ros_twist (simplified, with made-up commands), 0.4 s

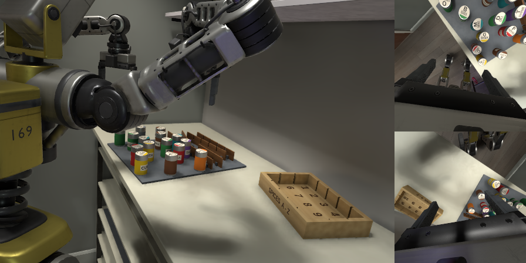R 296 -274 306, 0 0 -100, 0 100 0, 110. L 402 38 272, 0 0 -100, 0 -100 0, 110. Base. Camera -463 -575 444, 91 33 -27, 36 -93 10

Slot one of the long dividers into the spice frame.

right_twist: {linear: {x: 0.000, y: 0.000, z: 0.000}, angular: {x: 0.00, y: 0.00, z: 0.00}}
right_gripper: {position: 0.110}
left_twist: {linear: {x: 0.000, y: 0.000, z: 0.000}, angular: {x: 0.00, y: 0.00, z: 0.00}}
left_gripper: {position: 0.110}
cmd_vel: {linear: {x: 0.000, y: 0.000}, angular: {z: 0.502}}
